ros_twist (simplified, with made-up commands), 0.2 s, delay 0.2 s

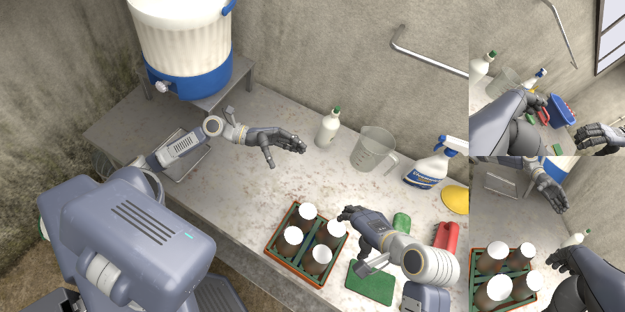R 484 -123 254, 2 2 -100, 31 95 2, 87, tips 15 -4 125, 21 97 126, 4 98 126, -13 97 122, -28 96 106. L 491 146 275, -1 -100 0, -100 1 -1, 96, tips 15 9 124, 21 -102 125, 4 -103 125, -12 -102 121, -28 -102 104. Base. Camera 107 -138 1009, 30 42 -85, 83 -56 1

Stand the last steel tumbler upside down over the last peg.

finished: true
